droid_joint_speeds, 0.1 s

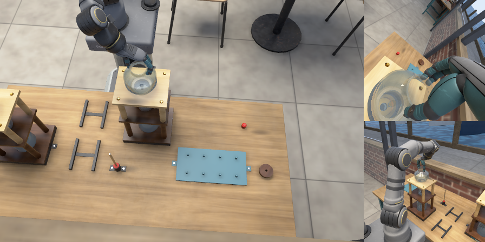R joints -25 12 -15 89 40 70 -80, 452 190 438, -1 -1 -100, 17 98 -1, 51, tips 13 7 105, 18 71 105, 3 71 105. Torso joints 578. Base. Camera 1016 344 1206, -45 0 -90, -6 100 3

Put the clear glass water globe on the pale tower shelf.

[0.00, 0.00, 0.00, 0.00, 0.00, 0.00, 0.00, 0.34, 0.004, -0.014, 0.000, -0.002, 0.009, 0.002, -0.002, 0.017, 0.003, 0.000, 0.000, 0.000, 0.00]
